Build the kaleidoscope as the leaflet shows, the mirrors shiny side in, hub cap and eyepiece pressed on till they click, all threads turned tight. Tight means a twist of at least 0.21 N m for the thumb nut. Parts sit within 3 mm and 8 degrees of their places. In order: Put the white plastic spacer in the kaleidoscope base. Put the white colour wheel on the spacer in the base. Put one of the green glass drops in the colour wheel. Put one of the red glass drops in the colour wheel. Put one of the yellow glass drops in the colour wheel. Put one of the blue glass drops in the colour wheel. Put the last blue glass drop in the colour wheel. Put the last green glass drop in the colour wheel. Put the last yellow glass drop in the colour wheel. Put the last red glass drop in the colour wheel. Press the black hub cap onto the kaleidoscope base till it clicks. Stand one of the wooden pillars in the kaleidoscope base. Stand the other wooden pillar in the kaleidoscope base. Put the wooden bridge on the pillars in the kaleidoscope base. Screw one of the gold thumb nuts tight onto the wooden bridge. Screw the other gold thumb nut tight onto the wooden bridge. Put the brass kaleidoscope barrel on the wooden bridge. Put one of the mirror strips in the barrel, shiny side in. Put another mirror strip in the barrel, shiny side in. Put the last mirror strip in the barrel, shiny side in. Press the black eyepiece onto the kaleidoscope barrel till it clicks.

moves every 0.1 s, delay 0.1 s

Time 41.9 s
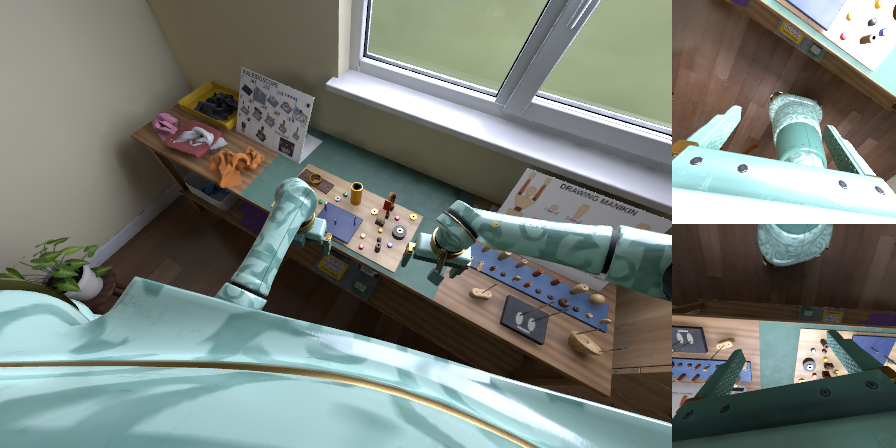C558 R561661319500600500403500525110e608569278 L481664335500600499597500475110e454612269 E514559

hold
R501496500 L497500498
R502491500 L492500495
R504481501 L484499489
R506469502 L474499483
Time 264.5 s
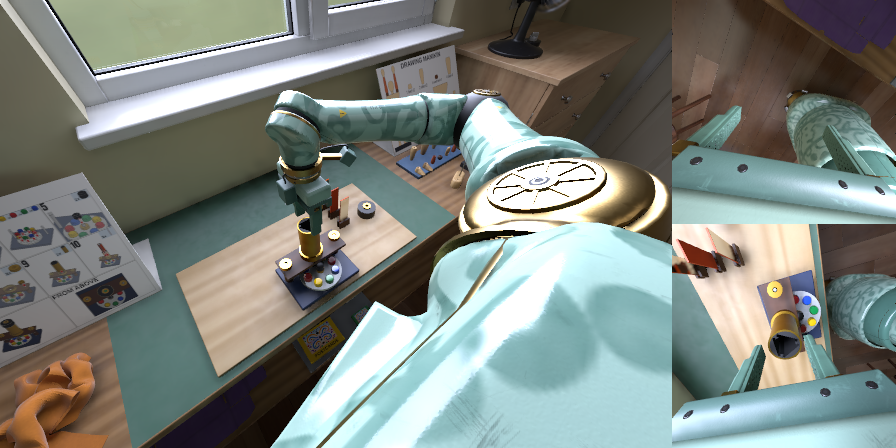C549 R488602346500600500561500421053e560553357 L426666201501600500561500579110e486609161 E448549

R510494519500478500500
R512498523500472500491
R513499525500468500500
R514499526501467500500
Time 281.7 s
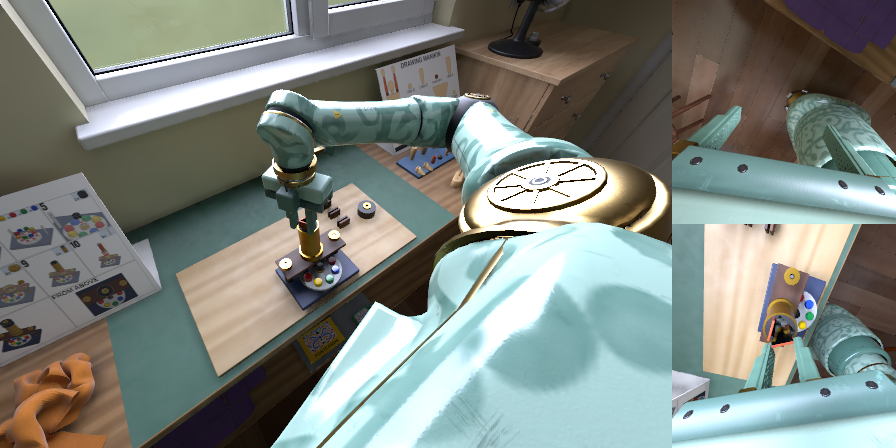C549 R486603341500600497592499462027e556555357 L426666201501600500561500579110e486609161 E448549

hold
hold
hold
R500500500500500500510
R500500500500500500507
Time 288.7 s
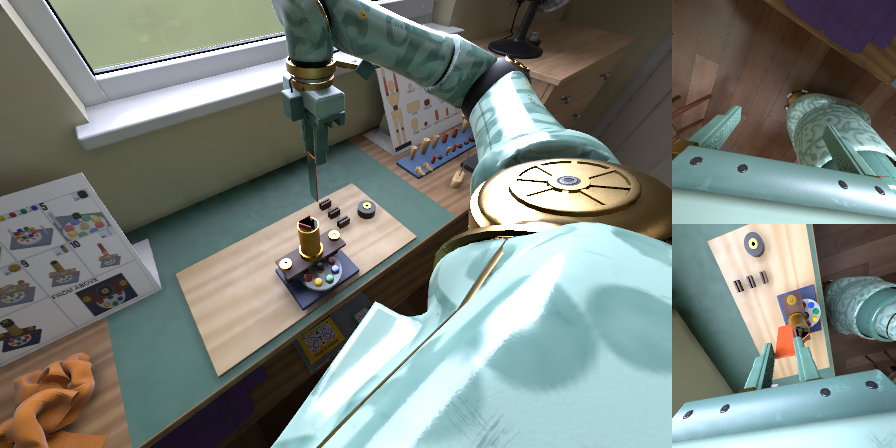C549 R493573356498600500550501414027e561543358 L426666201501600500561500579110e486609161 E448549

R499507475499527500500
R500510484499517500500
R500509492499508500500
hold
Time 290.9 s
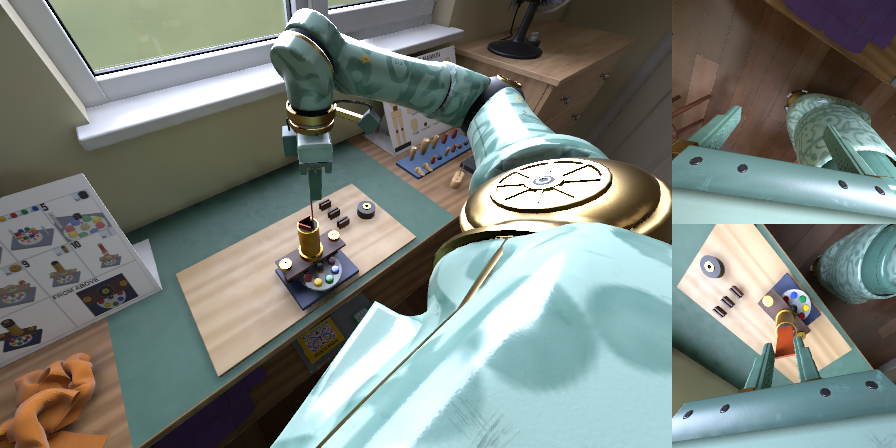C549 R493584346498600500514501401027e562549357 L426667201501600500561500579110e485609161 E448549

R500520500
R500524499
R500525500
R500526500
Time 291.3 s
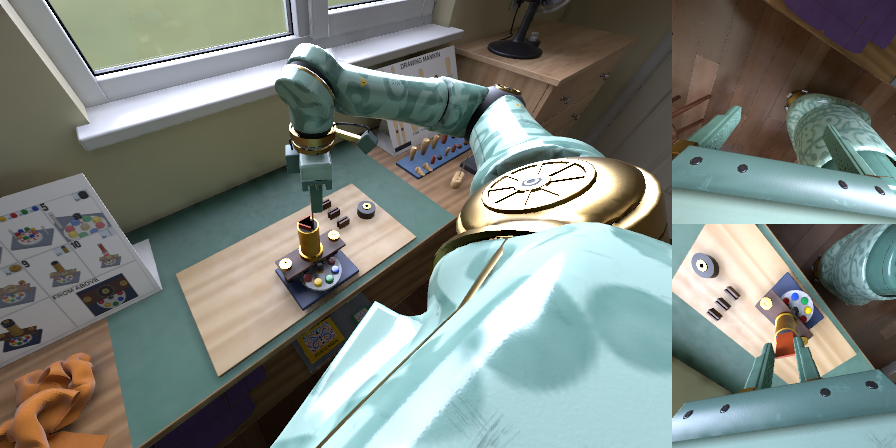C549 R493592346498600500514501401027e564552356 L426666201501600500561500579110e485609161 E448549

R500525500
R500522499
R500517499
R500511500
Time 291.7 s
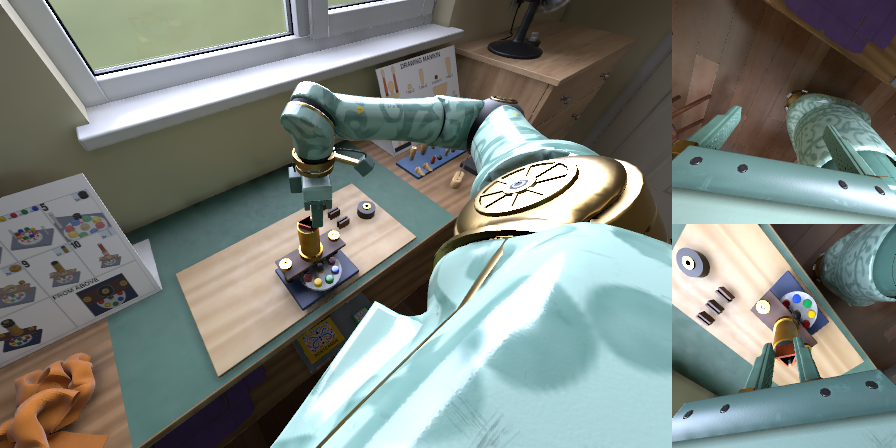C549 R492603346498600500514501401027e565556354 L426666201501600500561500579110e485609161 E448549

R500507500
hold
hold
hold
R500499500500501500510
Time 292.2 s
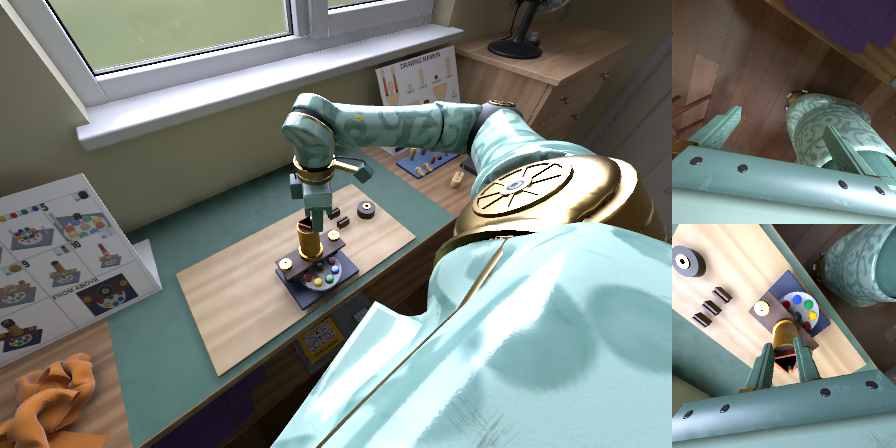C549 R492605346498600500514501401027e565557354 L426666201501600500561500579110e485609161 E448549

R500499500500501500507
hold
hold
hold
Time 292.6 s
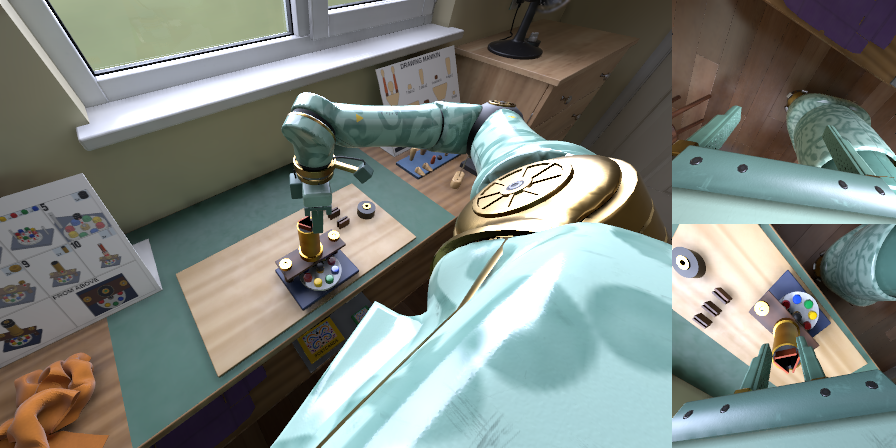C549 R492605346498600500513501401034e565557354 L426667201501600500561500579110e485609161 E448549

hold
R500496500
R501491500
R502486502
R505485506500500500511
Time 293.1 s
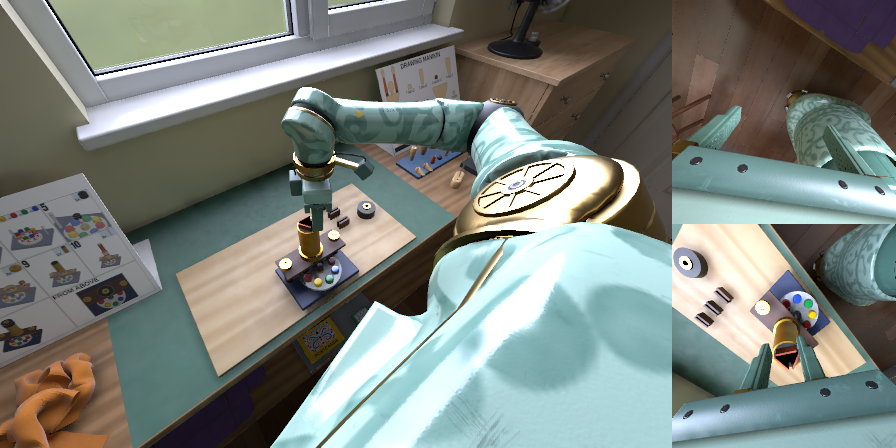C549 R493602347498600500513501401034e565556354 L426667201501600500561500579110e485609161 E448549

R510492515
R516503524500500500515
R523515532
R527524536500500499508
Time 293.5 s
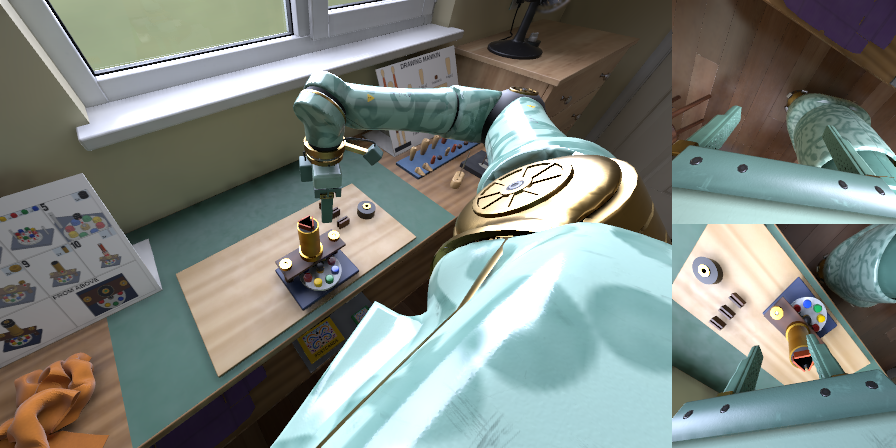C549 R498601354498600500513501401060e570552353 L426667201501600500561500579110e485609161 E448549

R528531539
R527535539
R528538540
R528538540
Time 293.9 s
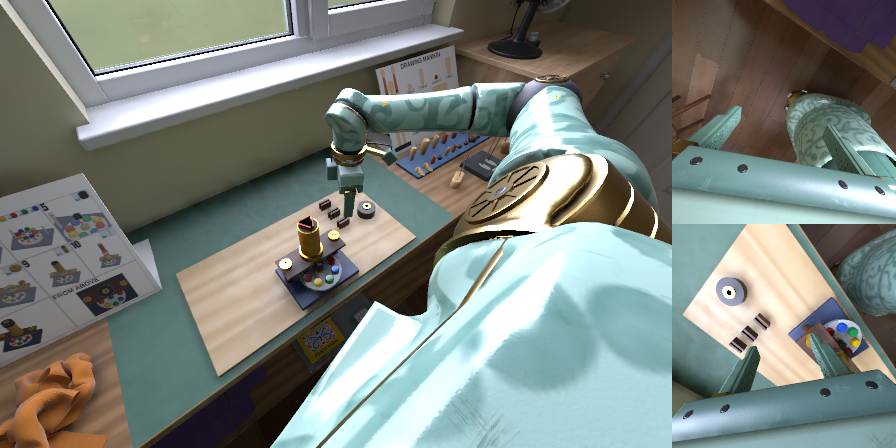C549 R511617373499600500513500401068e578546350 L426666201501600500561500579110e485609161 E448549

R528538540500501499500
R527537538
R522531532
R518525525
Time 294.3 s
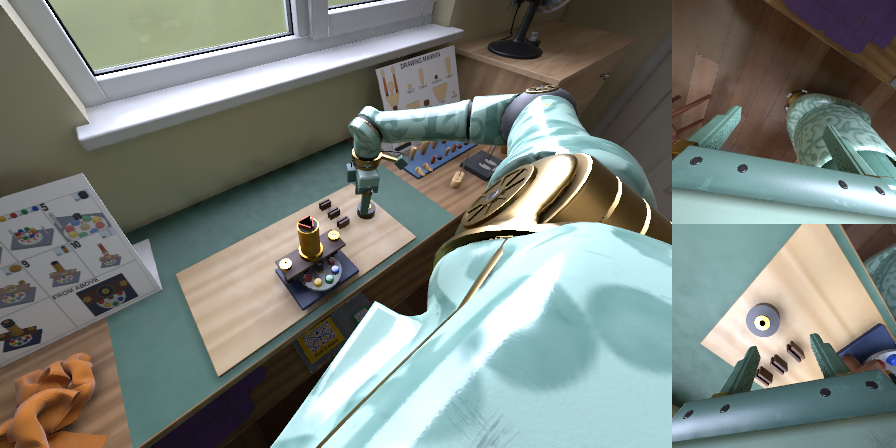C549 R521631387499600499512499401068e578550350 L426666201501600500561500579110e485609161 E448549

R511516515
R506508508
R502503502501500499500
hold
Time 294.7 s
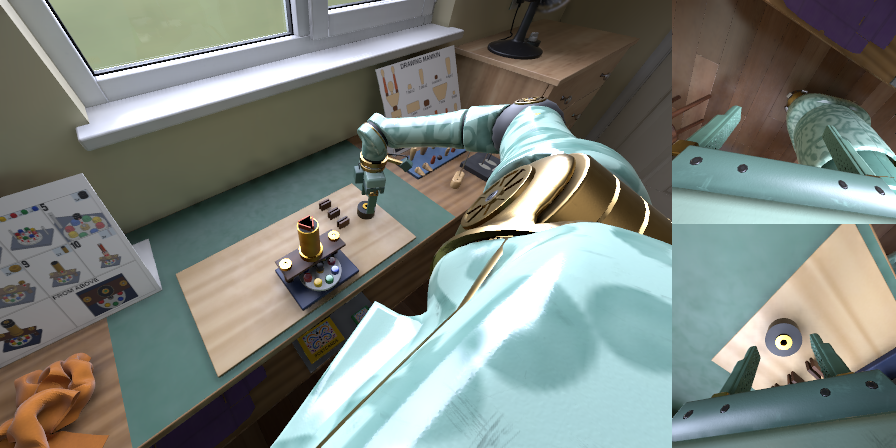C549 R525637393499600499512499401068e576554350 L426666201501600500561500579110e485609161 E448549

hold
hold
hold
R500502500
R500505500
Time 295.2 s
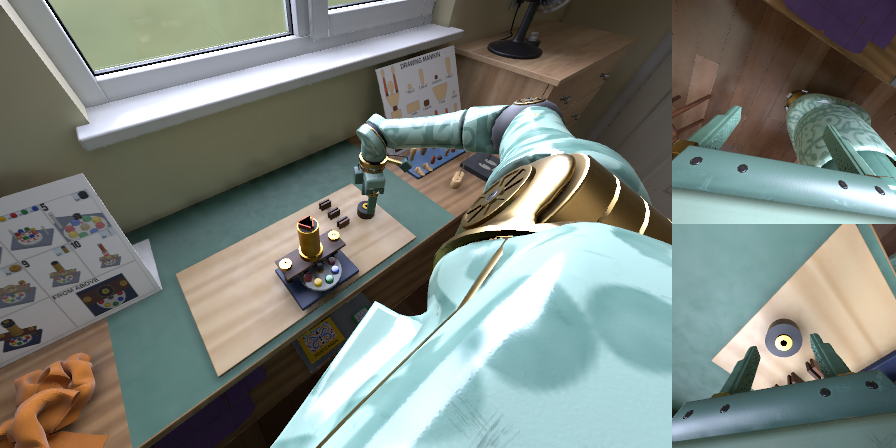C549 R525637393500600500512500401068e576554350 L426666201501600500561500579110e485609161 E448549

R500509500
R499512500
R499514500
R500513499e496505501
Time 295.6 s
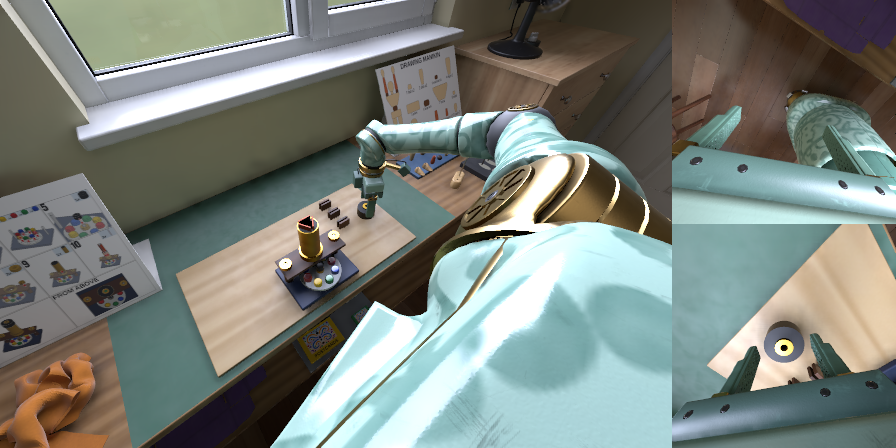C549 R525642393500600500512500401068e575557350 L426666201501600500561500579110e485609161 E448549

R501510500
R500506500
hold
hold
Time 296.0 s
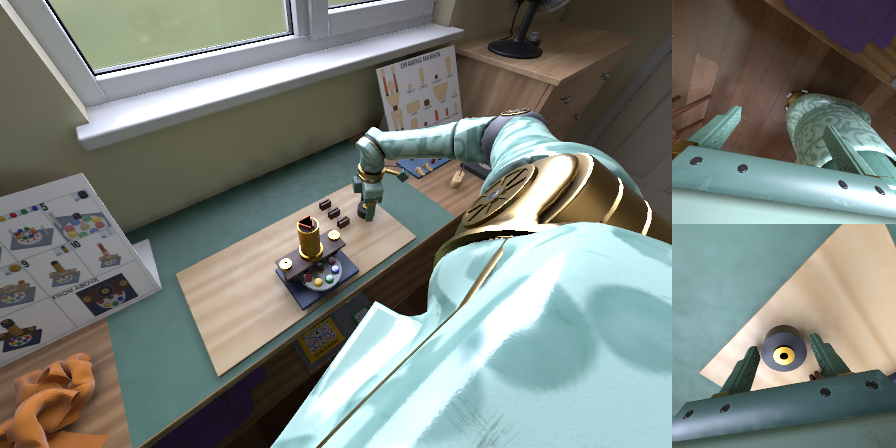C549 R525645393500600500512500401068e574558350 L426666201501600500561500579110e486609161 E448549

hold
R500500500500500500474
hold
hold
hold
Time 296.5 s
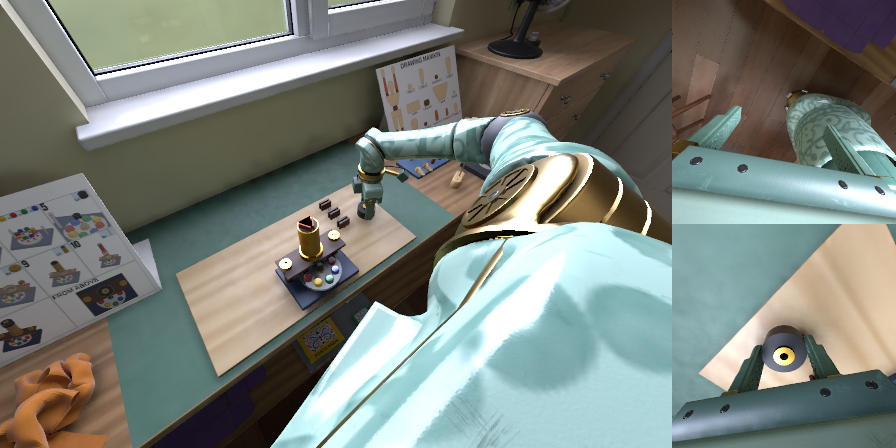C549 R525646393500600500512500401053e574559350 L426666201501600500561500579110e485609161 E448549

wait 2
R500496500
R500492500
R500482500
R500472498
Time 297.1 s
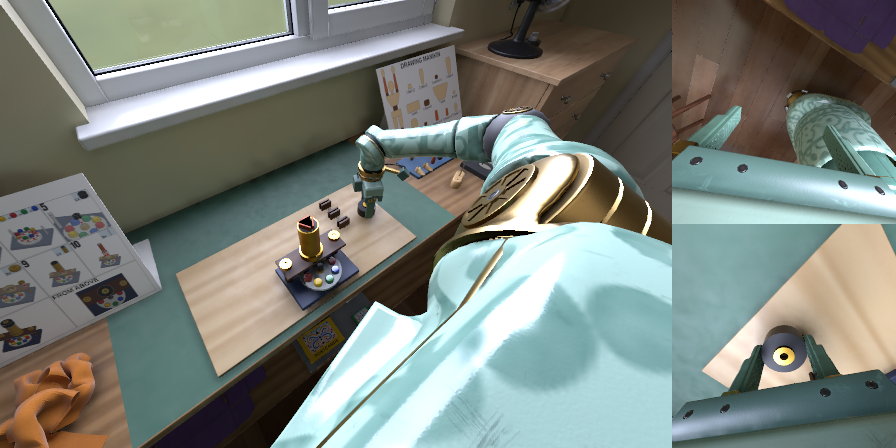C549 R525643393500600500512500401053e574558350 L426666201501600500561500579110e485609161 E448549

R498464496
R493462491
R486461482
R479460473499501500500
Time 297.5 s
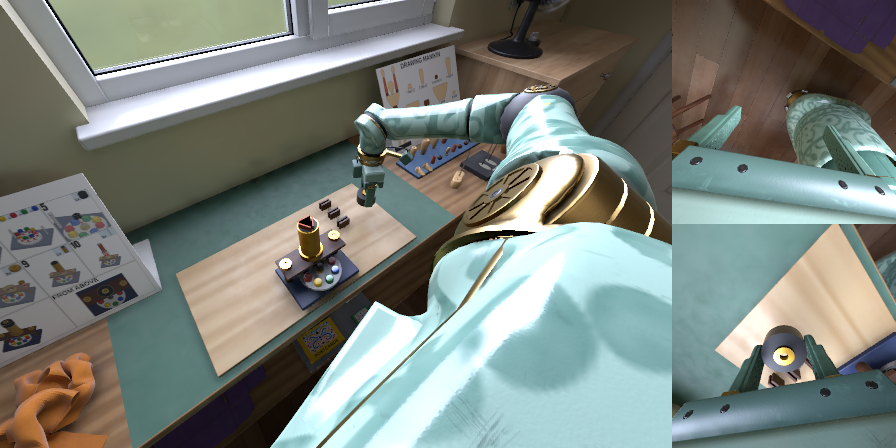C549 R522626389500600500512500401053e578548350 L426666201501600500561500579110e485609161 E448549

R474460466499502500500
R471461462
R469461461499501500500
R469461461499501500500
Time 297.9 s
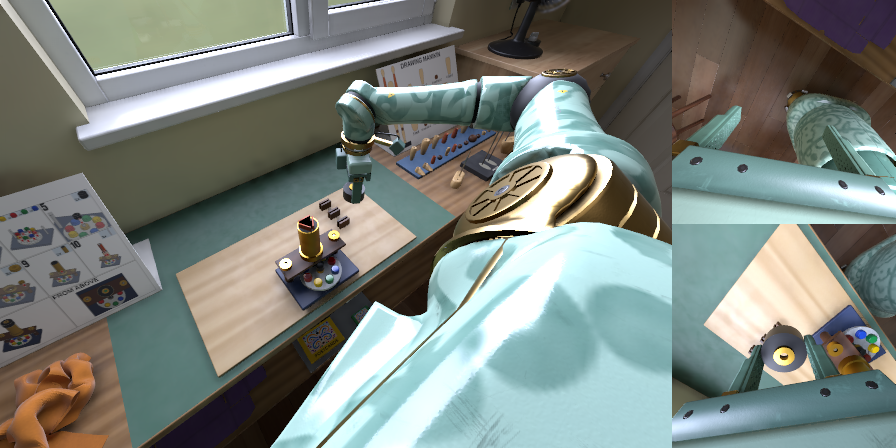C549 R512611376500600500510500401053e579545350 L426666201501600500561500579110e485609161 E448549

R469464460499502500500
R469469460
R469480461500501500500
R469490462500501500500
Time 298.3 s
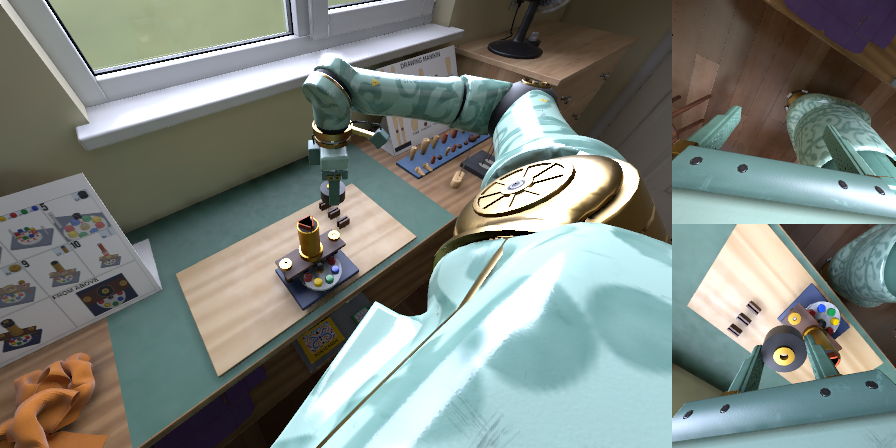C549 R497597358500600501508501400053e569551354 L426666201501600500561500579110e485609161 E448549

R473499466499501500500
R479504474499501501500
R487507483
R494506491
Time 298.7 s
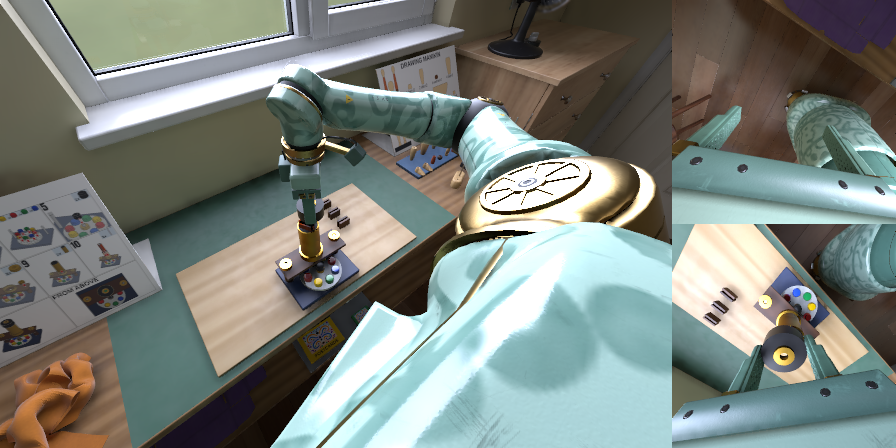C549 R488598346500600500506500400053e559557356 L426666201501600500561500579110e486609161 E448549

R498504496500500500500
hold
hold
hold
R500501500500500502500
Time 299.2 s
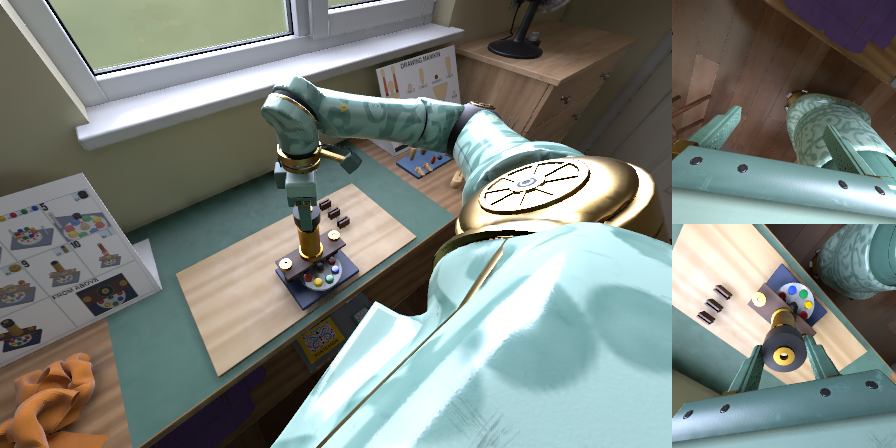C549 R488599345500600500506500400053e558558356 L426666201501600500561500579110e486609161 E448549

R501503500500500505500
R502504500499500507500
R502504500499500508500
R501504500500500508500
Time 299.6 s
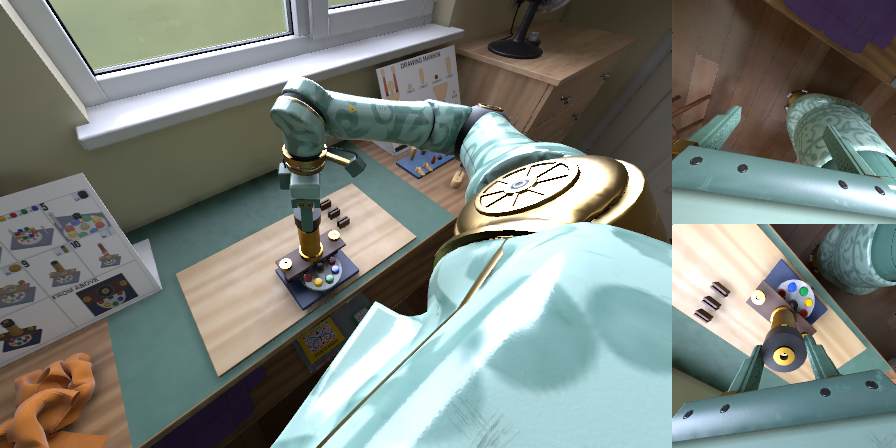C549 R488600345494600500506500400053e562559355 L426666201501600500561500579110e485609161 E448549

R501504500500500508500
R501503500499500507500
R501503500499500504500
R500503500
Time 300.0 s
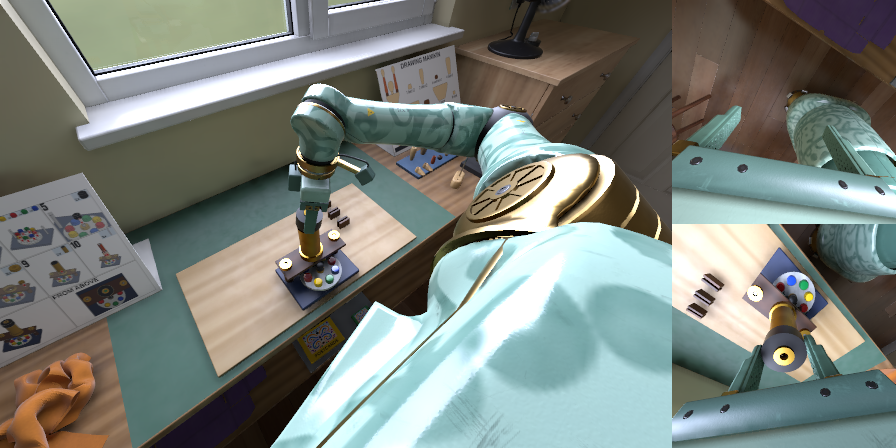C549 R488602346482598499506500400053e570558352 L426666201501600500561500579110e485609161 E448549

R498502500
R497501499501500498500
R498501500501500494500
R499502500500500490500
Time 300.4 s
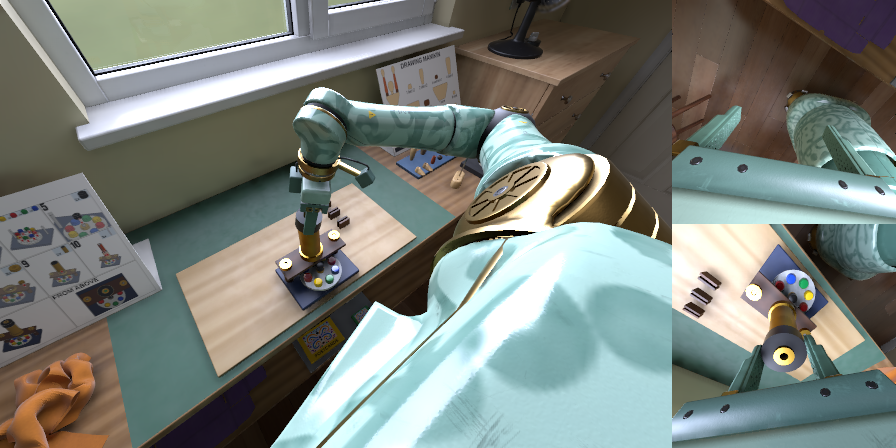C549 R488603345484599499506500400053e567559353 L426666201501600500561500579110e485609161 E448549

R499503500501500488500
R499504499501500489500
R500504499501500494500
R501505500
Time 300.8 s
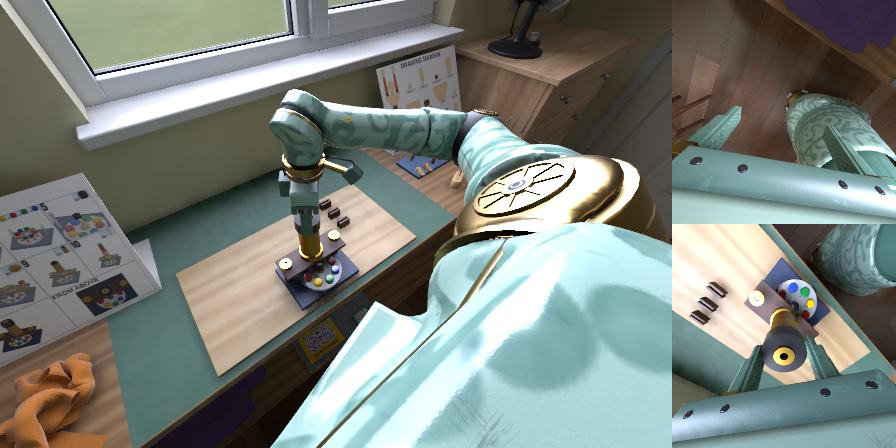C549 R487604345498600500506500400053e559561355 L426666201501600500561500579110e486609161 E448549

R501505500
R501506500
R500509500
R500510500
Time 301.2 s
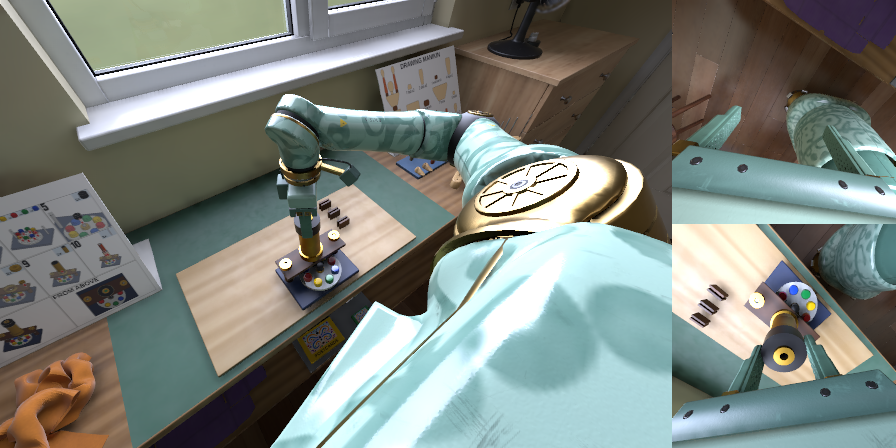C549 R487606346499600500506500400053e559561355 L426666201501600500561500579110e485609162 E448549

R500510500
R500509500
R500507500
R500504500
R500502500
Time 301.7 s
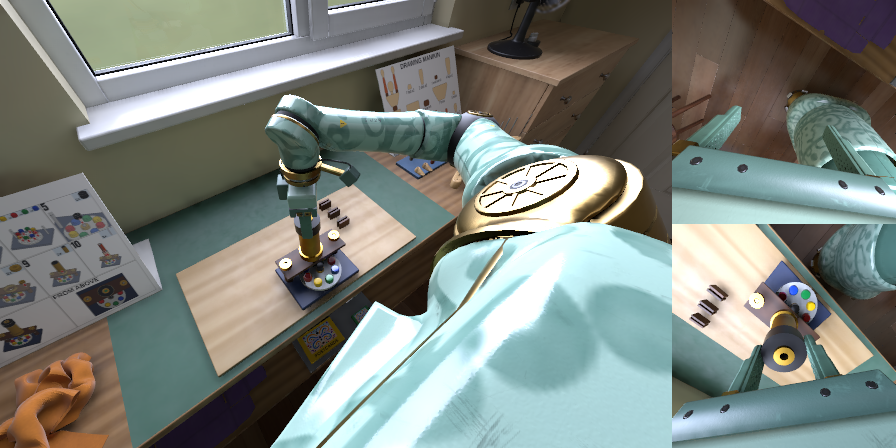C549 R487606346500600500506500400053e558561355 L426666201501600500561500579110e485609161 E448549

R500499500
R500497500500500500500
hold
hold
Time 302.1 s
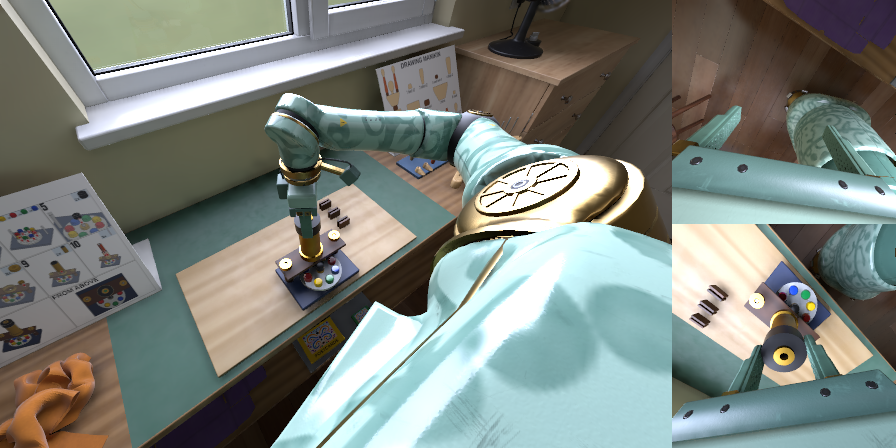C549 R488605345500600500506500400053e559561355 L426666201501600500561500579110e486609161 E448549

hold
R500500500
R500501500500500500513
hold
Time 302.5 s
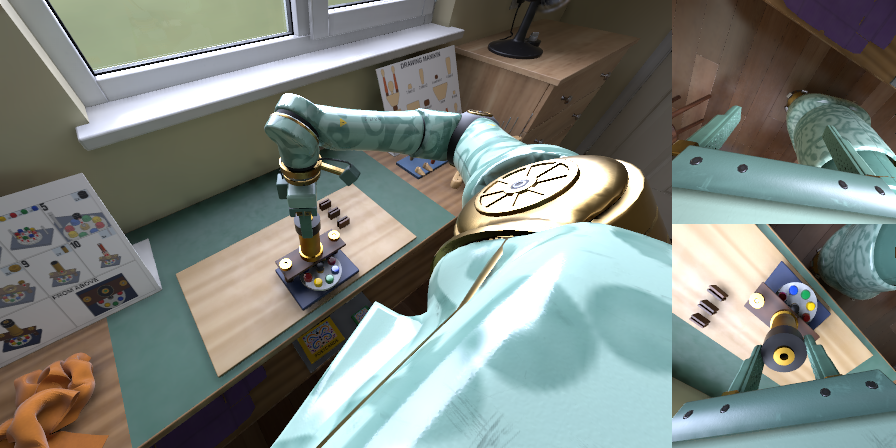C549 R487605345500600500506500400065e558561355 L426666201501600500561500579110e486609161 E448549

hold
hold
hold
hold
R501493500
